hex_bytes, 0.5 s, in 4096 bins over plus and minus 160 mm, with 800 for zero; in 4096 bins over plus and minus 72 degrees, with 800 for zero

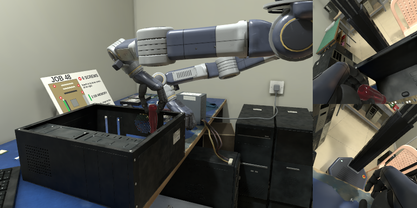R 111 361 997, 0 100 0, 83 0 -56, 8, tips 18 31 106, 18 64 108, 6 44 74, -10 41 66, -21 39 60. L -18 226 856, 2 100 3, -98 1 21, 24, tips 17 -28 124, 19 -68 125, 4 -66 124, -13 -62 121, -28 -64 109. Base. Camera 411, 0 24 97, 100 2 0

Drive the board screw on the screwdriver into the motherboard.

7FB8027FF800800800E928008008008008008008008008008008008008008008008058037FF800800800E937FC7EC7F3800800800800800800800800800800800800800800800
